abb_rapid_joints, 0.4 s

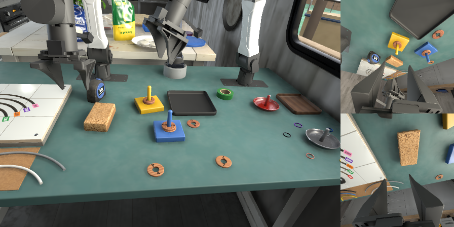R joints 0 9 94 64 89 0, 384 -299 125, 23 1 -97, 0 100 1, 58. L joints 63 13 82 57 92 1, 249 -59 162, 24 -40 -88, 88 48 2, 58. Camera 904 -108 391, -83 10 -55, 7 100 7
T_ROB_R: MoveAbsJ [-0.1,8.5,93.8,64.5,89.4,0.2], vmax, fine, tool0;
T_ROB_R: g_MoveTo 57.8;
T_ROB_L: MoveAbsJ [63.0,13.4,81.9,56.9,91.9,0.9], vmax, fine, tool0;
T_ROB_L: g_MoveTo 57.8;

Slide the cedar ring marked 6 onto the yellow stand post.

T_ROB_R: g_MoveTo 57.7;
T_ROB_L: MoveAbsJ [63.1,13.0,83.7,56.9,92.0,1.0], vmax, fine, tool0;
